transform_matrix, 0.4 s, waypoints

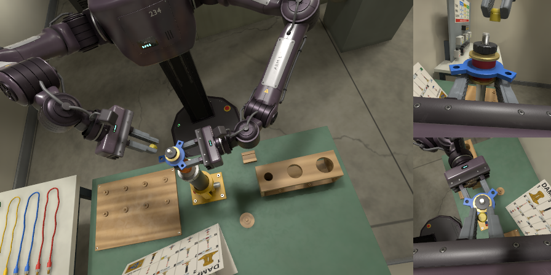R 541 -66 1232, 20 54 -82, 93 -36 0, 15. L 552 -35 1133, 0 -100 -3, -100 0 0, 40. Base. Camera 820 118 1745, -44 -8 -89, 25 94 -21
right matrix: 0.297 0.933 0.202 0.541 0.765 -0.359 0.535 -0.066 0.572 -0.004 -0.820 1.232; gripper: 0.015
left matrix: 0.000 -1.000 -0.004 0.552 -0.033 0.004 -0.999 -0.035 0.999 0.000 -0.033 1.133; gripper: 0.040
base: 0.000 0.000 0.000

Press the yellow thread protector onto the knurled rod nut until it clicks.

right matrix: 0.296 0.933 0.206 0.545 0.762 -0.361 0.538 -0.055 0.576 -0.002 -0.817 1.231; gripper: 0.000
left matrix: 0.000 -1.000 -0.005 0.551 -0.033 0.005 -0.999 -0.035 0.999 0.000 -0.033 1.133; gripper: 0.031
